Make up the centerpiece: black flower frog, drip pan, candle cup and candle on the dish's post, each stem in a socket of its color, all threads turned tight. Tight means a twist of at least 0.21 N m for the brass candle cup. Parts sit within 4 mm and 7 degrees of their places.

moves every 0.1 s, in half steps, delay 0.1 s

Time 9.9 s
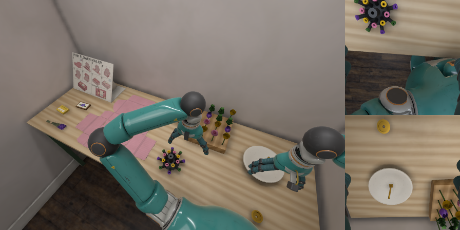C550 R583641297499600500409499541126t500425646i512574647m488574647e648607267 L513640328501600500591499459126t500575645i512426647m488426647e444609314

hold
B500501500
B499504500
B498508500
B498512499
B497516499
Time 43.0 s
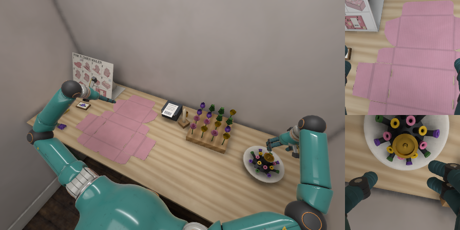C550 R623672341508598516401505516062t500460645i512539647m488539647e592638266 L399649411507577564591522464126t500575645i512426647m488426647e344654350

B514514542
B518518555
B521522564
B521523567
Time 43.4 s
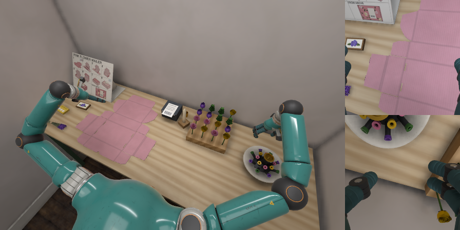C550 R610672366506598517400505505062t500460645i512539647m488539647e587638288 L380649411500576564594522474126t500575645i512426647m488426647e332654344

B520522565
B518519557
B514514544
B509509528
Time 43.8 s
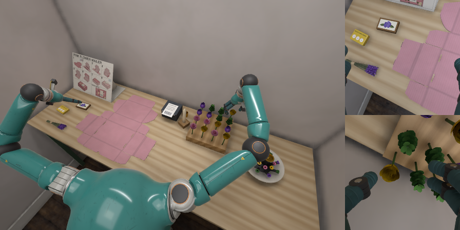C550 R581672406503599517401505486062t500460645i512539647m488539647e574638325 L347650406488577563597522493126t500575645i512426647m488426647e313654331

hold
hold
hold
hold
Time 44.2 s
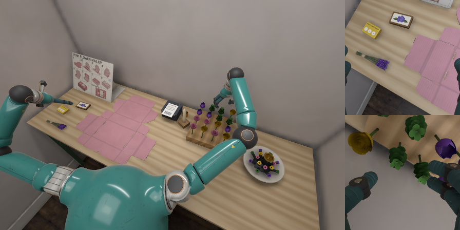C550 R573672415502599517402505481062t500460645i512539647m488539647e570638334 L338650403484577562598522497126t500575645i512426647m488426647e308654327

hold
hold
hold
R500500500t500501500i500499500m500499500
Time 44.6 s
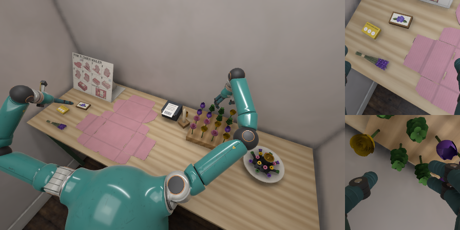C550 R573672415502598517402505481062t500460645i512539647m488539647e570638334 L339649403484577562598522497126t500575645i512426647m488426647e308654327

R496500502499506502500t500505500i500495500m500495500
R487500505499518502500
R467498516498538506500t500505500i500495500m500495500
R446496526498558511500t500505500i500495500m500495500
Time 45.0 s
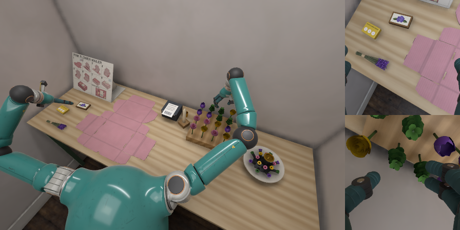C550 R571672416502599516401504490054t500464645i512535647m488535647e569638334 L339649403484577562597522497126t500575645i512426647m488426647e308654327

R434496532496574512500t500501500i500499500m500499500
R432496531496584512500t500507499i500494499m500494499
R435498531495588511500t500502500i500497500m500497500e463488540
R438500530495590511500t500508499i500494499m500494499
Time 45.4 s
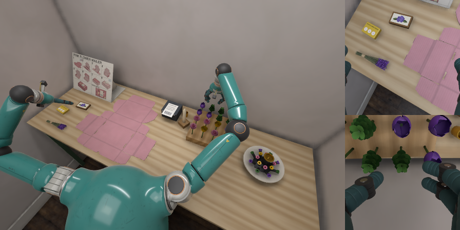C550 R557672422501599513411495545045t500469645i512531646m488531646e564638342 L339649403484577562597522497126t500575645i512426647m488426647e308654327

R438504530496592509500t500499500i500500501m500500501
R439510528496592509500m500501500
R439512528496594509500
R440516527494594508500e456498535
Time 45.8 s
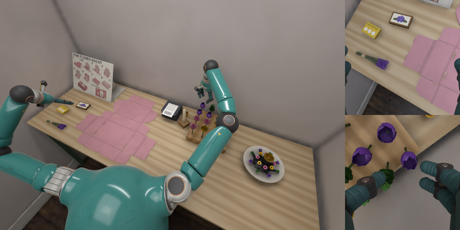C550 R544673428501600509459493591043t500470645i512530647m488529647e555636351 L339649403484577562597522497126t500575645i512426647m488426647e308654327

R442522528495592507500e456496533
R442526528497590505500
R442536528495590504500
R446544526495586504500
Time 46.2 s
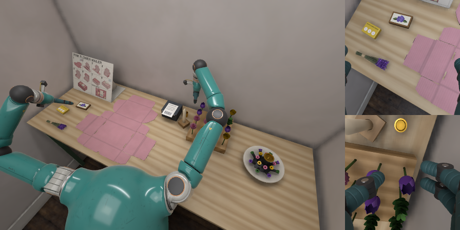C550 R531678434501600504525496597044t500469645i512530647m488530646e545636359 L339649403484577562597522497126t500575645i512426647m488426647e308654327

R451552522496578502500
R458552519497568501500
R475542512497546501500
R487528505499526502500
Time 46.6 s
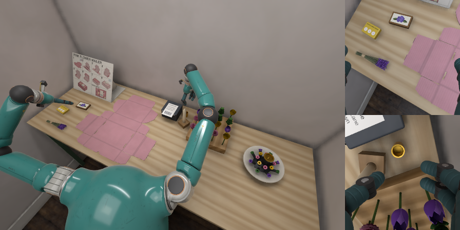C550 R521689438500600501571499570044t500469645i512530647m488530646e537641365 L339649403484577562597522497126t500575645i512426647m488426647e308654327

R497514501500512500500
hold
hold
hold
R500510500t500502500i500497499m500499500
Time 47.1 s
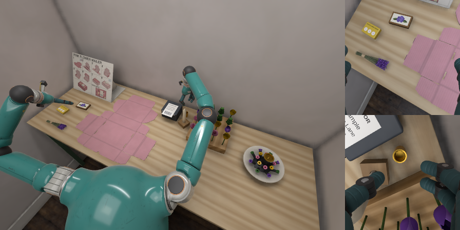C550 R520691439500600500577500564044t500469645i512530647m488530646e537643366 L339649403484576562597522497126t500575645i512426647m488426647e308654327

R498520499t500505499i500495498m500496499
R498532496t500501500i500498499m500499500
R499540494i500501500e519512494
R497546493502500501500t500498501e522510493
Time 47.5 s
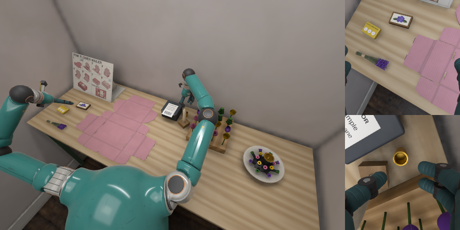C550 R520698438500600500577500564039t500471645i512527646m488528646e539646366 L339649403484577562598522497126t500575645i512426647m488426647e308654327

R497550493i500502501
R498554496
R500550500
R499546502
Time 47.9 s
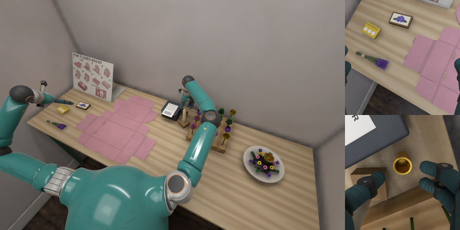C550 R519707437500600501577500564042t500470646i512529647m488528646e542649365 L339649403484577562597522497126t500575645i512426647m488426647e308654327

R500542500
R500534500
R500526500
hold
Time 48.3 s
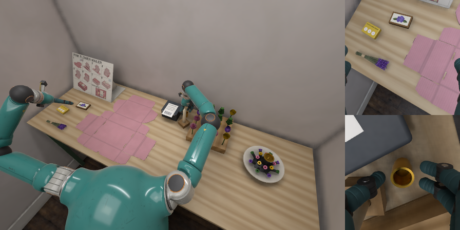C550 R519716437500600501577500564042t500470646i512529647m488528646e542654365 L339649403484576562597522497126t500575645i512426647m488426647e308654327

R500504500
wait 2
Rt500505500i500495500m500496500
hold
Rt500505500i500495500m500496500
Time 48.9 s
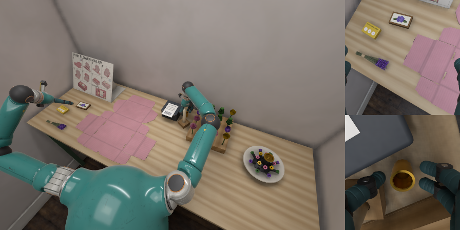C550 R519717437500600501577500564040t500471646i512528647m488528646e542654365 L339649403484576562597522497126t500575645i512426647m488426647e308654327

Rt500505500i500495500m500496500
Rt500505500i500495500m500496500
Rt500505500i500495500m500496500
Rt500499500i500495500m500496500
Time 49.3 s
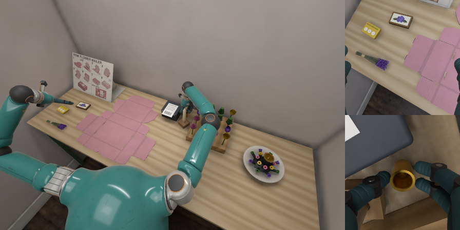C550 R519717437500600501577500564028t500477646i512522647m488523646e542654365 L339649403484576562597522497126t500575645i512426647m488426647e308654327

Rt500498500i500495500m500496500
Ri500494500m500501500
Ri500494500
Rt500505499i500497499m500497500
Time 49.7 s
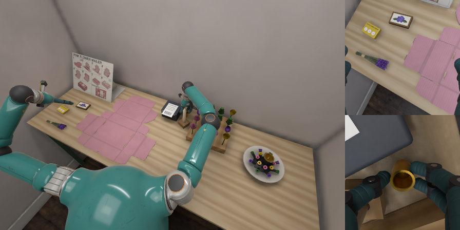C550 R519717437500600501577500564025t500476646i512517647m488520647e542654365 L339649403484577562597522497126t500575645i512426647m488426647e308654327

Rt500512496i500493497m500491498
Rt500514495i500492496m500489497
Rt500514495i500491496
R500492500t500515495i500489496m500488496
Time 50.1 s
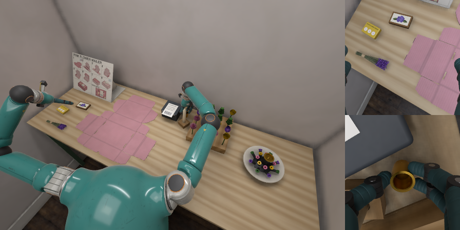C550 R519717437500600501577500564021t500479645i512515646m488519646e542654365 L339649403484577562597522497126t500575645i512426647m488426647e308654327

R500478500t500517493i500488495m500486495
R500450500
R500420500t500518493i500487495m500485495
R500394500500498500500t500519492i500486494m500484494e486448500
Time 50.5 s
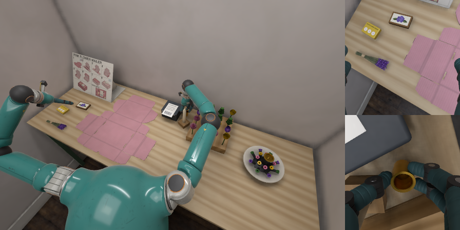C550 R519712437500600501577500564020t500480645i512514646m488519646e542652365 L339649403484577562597522497126t500575645i512426647m488426647e308654327

R499382497500494500500t500521491i500484493m500482493e480442498
R512386486500482500500t500523490i500482493m500480492e492446490
R532406468498466499500t500525489i500481492m500479491e517456475
R551420455500454500500i500482492
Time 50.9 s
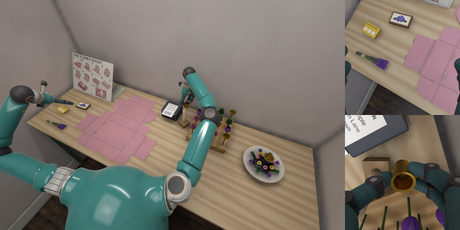C550 R520689436500600501573500569019t500480645i512514646m488519646e540641364 L339650403484577562598522497126t500575645i512426647m488426647e308654327

R563444444500446500500t500524489
R570460437498442499500
R573468433498440499500
R573474433500438500500
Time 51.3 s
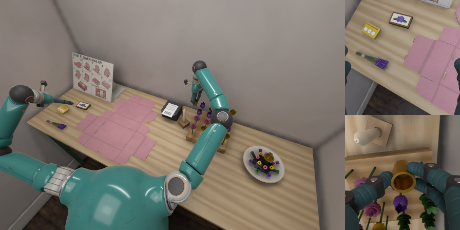C550 R533675425500600501542499591019t500481645i512514646m488519646e551635354 L339649403484576562597522497126t500575645i512426647m488426647e308654327

R573480433500436500500
R573484433498434499500
R571488435498432499500
R569490436497432501500e540500435
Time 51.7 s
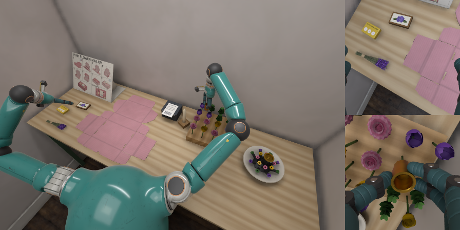C550 R549670411500600501496499600019t500481645i512514646m488519646e564636340 L339649403484576562598522497126t500575645i512426647m488426647e308654327

R571494435497432501500
R571494435500430500500
R571498435500430500500
R570500434498432499500
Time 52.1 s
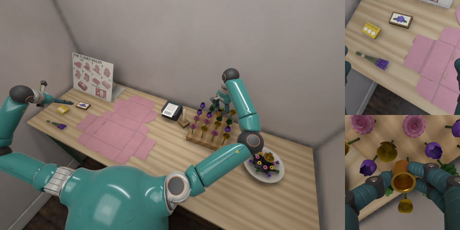C550 R564669397500600501447499585019t500481645i512514646m488519646e573636326 L339649403484577562598522497126t500575645i512426647m488426647e308654327

R570502434498432499500
R571504435500432500500
R573508433500432500500
R570510434498432499500
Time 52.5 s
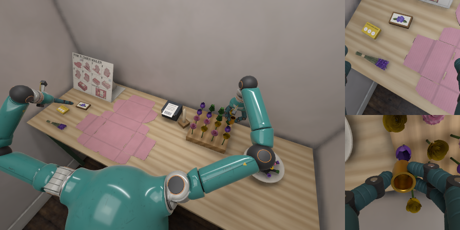C550 R580669383500600501413500549019t500481645i512514646m488519646e578638312 L339649403484576562598522497126t500575645i512426647m488426647e308654327

R570512434498432499500
R571516435500434500500
R573520433500438500500
R574524432500438500500m500478491
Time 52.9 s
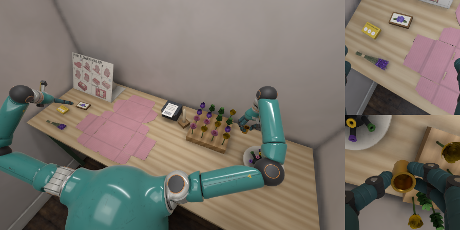C550 R597673367500600501400500496019t500481645i512514646m488519646e581640296 L339649403484576562598522497126t500575645i512426647m488426647e308654327

R574528432500440500500
R570532437500444500500e501510460
R565536441498450499500
R549532456498460499500
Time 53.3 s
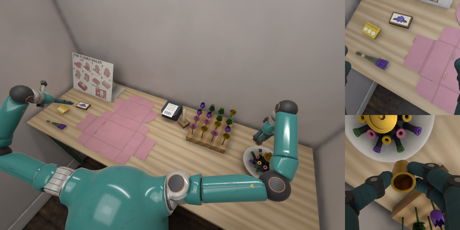C550 R611678354500600500408500460019t500481645i512514646m488519646e581641289 L339649403484576563598522497126t500575645i512426647m488426647e308654327

R528524473498474499500
R511512491500486500500
R502504497
hold
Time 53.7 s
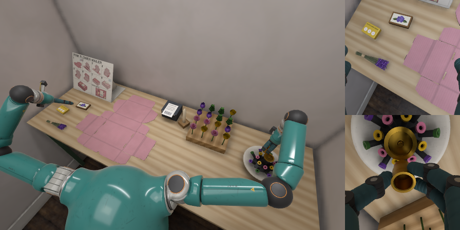C550 R618683347500600500419500441019t500481645i512514646m488519646e580642285 L339649403484577562598522497126t500575645i512426647m488426647e308654327

hold
hold
R502502497
R507506493
R514510483
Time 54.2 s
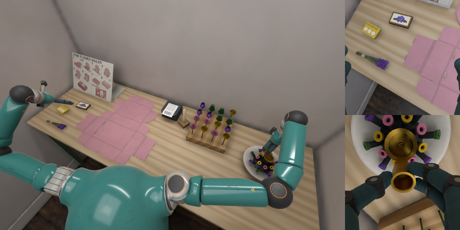C550 R619684347500600500419500441019t500481645i512514646m488519646e580642285 L339649403484577562597522497126t500575645i512426647m488426647e308654327

R519510476502500501500
R519512476
R516514480
R509514487
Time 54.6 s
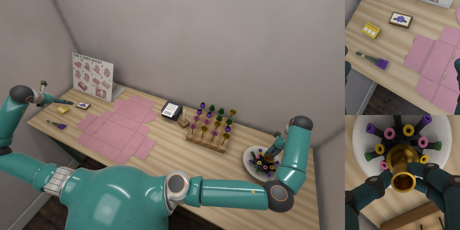C550 R623687342500600500419500441019t500481645i512514646m488519646e580642282 L339649403484576562597522497126t500575645i512426647m488426647e308654327

R503512495
R500508500
R500506500
R500504500m500477490
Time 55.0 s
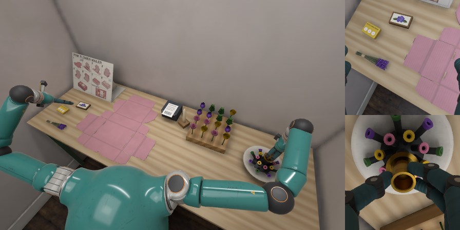C550 R623689341500600500419500441019t500481645i512514646m488519646e580642281 L339649403484576562598522497126t500575645i512426647m488426647e308654327

hold
hold
R500500500500548500500
R500500500500596500500
R499500502500616500500e499502497
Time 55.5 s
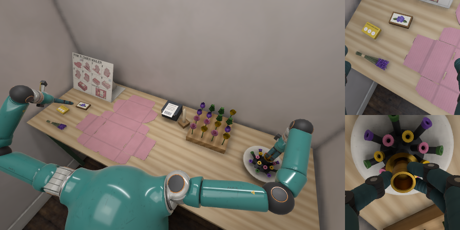C550 R623689341499600500408499462019t500481645i512514646m488519646e580642281 L339649403484576562597522497126t500575645i512426647m488426647e308654327

R499500502498618499500
R501500503498618499500
R501500503498616499500
R501500503500618500500
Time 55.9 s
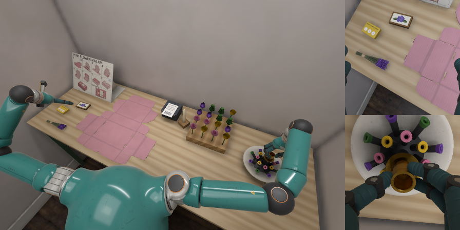C550 R623689341499600500406499535019t500481645i512514646m488519646e580642281 L339649403484577562598522497126t500575645i512426647m488426647e308654327

R502500504500618500500e500502500
R503500502498616499500
R503500502498618499500
R505500503498618499500
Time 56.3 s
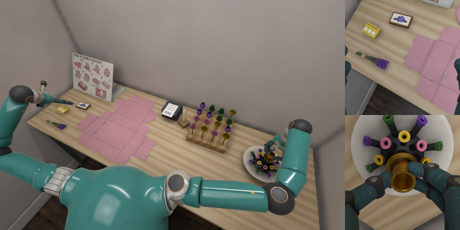C550 R622689341499600500466499594019t500480645i512514646m488519646e580641280 L339649403484576562598522497126t500575645i512426647m488426647e308654327

R506500502498618499500
R506500502498618499500e501502503
R506500502500618500500
R507500500500618500500
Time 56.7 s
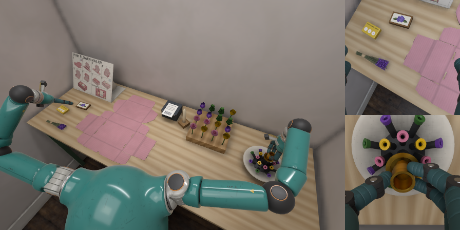C550 R622689342499600500558500582019t500480645i512513646m488518646e579641281 L339650403484577562598522497126t500575645i512426647m488426647e308654327

R506500499498618499500i500484493
R507500497498618499500
R507500497500620500500
R505500496500618500500e502502501
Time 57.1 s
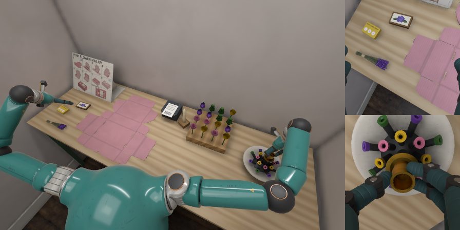C550 R623690343500600501600500509019t500480645i512513646m488518646e579639281 L339650403484577562598522497126t500575645i512426647m488426647e308654327

R505500496499618502500
R503500495499618502500
R503500495497618501500
R502500497498618499500
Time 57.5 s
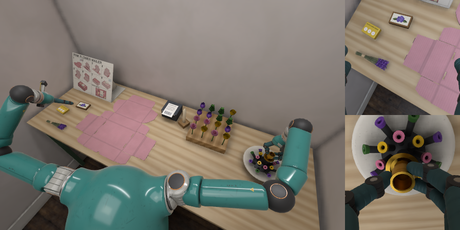C550 R623690342499600501578501438019t500480645i512513646m488518646e579639282 L339649403484577562597522497126t500575645i512426647m488426647e308654327

R501500496500616500500e501500498
R501498496500618500500
R499500497499610502500
R499500497500570500500
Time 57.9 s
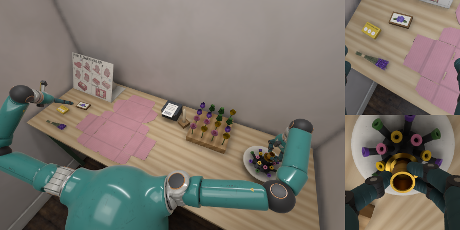C550 R624690342500600501504501400019t500480645i512513646m488518646e579639281 L339649403484577562597522497126t500575645i512426647m488426647e308654327

R500498500500526500500
hold
hold
Rt500519492i500488495m500483493
